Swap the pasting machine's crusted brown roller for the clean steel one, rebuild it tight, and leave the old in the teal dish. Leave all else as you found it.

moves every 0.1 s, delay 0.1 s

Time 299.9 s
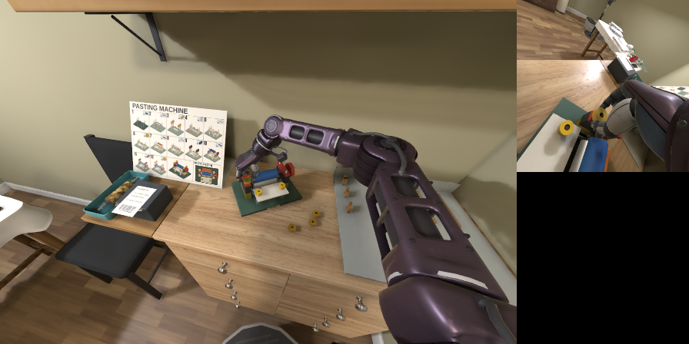C543 R488605355500600500402500481012t513523604i512556605m505538552r492534548l482534543e557554318

R500498500500528500500r500501499l500501500
R500498500500528500500
R500499500500528500500
R500499500500528500500e502473495
R500499500501527500500r499501499l500501499
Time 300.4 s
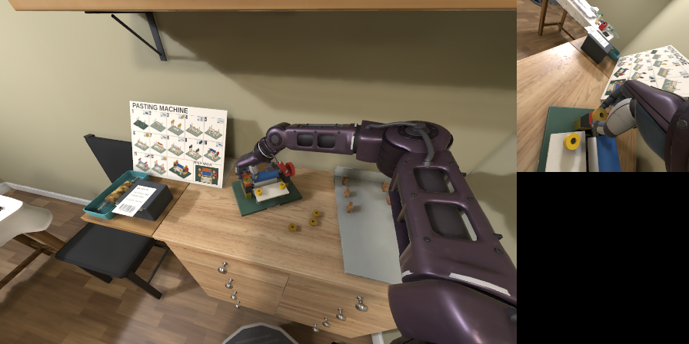C543 R488604355500600499404500529011t512523604i512556605m505538552r492535547l482534543e564546315

R500499500501527500500e495476497
R500499500500528499500
R501499501500528499500
R501499501500528499500t505516495
R502499501500528499500
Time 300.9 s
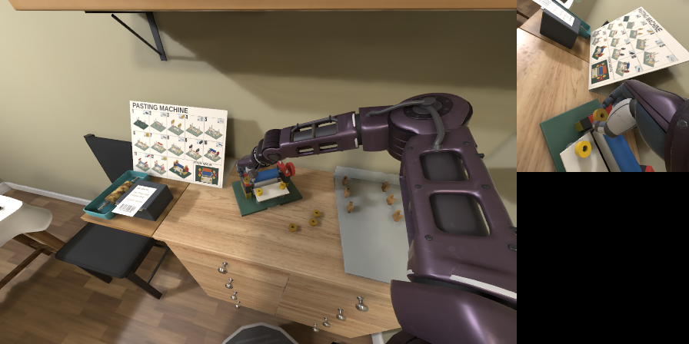C543 R487604354500600500428500569011t510524604i513556605m505538552r491536547l481535542e561534313

R502499501501525499500
R503499501501519499500
R500499499500493500500
hold
R500499498
